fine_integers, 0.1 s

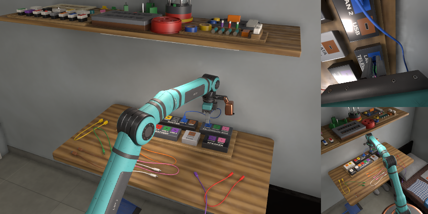R 952 -44 78, 2 -4 -100, 96 27 1, 11. Base. Camera -248 -594 864, 71 52 -48, 59 -81 1
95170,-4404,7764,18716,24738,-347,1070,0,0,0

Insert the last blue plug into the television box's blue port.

95097,-4375,5862,18724,24747,-448,150,-3,3,2
